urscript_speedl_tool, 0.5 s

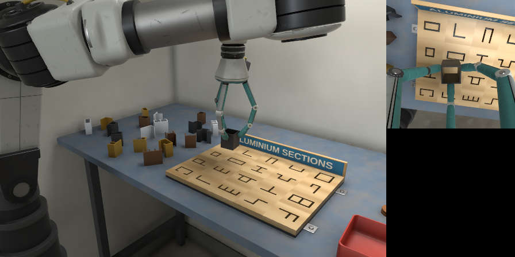R 94 310 785, -1 100 0, 44 1 -90, 37, tips 0 -26 199, 24 14 199, -19 11 199. Base. Camera 1217, -1 35 94, 100 2 0

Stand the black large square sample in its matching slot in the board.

speedl(in_tool([0.183, 0.208, -0.001, -0.01, 0.00, 0.15]), a=5)
rq_move(223)
set_thumb([0.000, 0.000, 0.000])
set_index([0.000, 0.000, 0.000])
set_middle([0.000, 0.000, 0.000])
set_base([0.000, 0.000, 0.000])
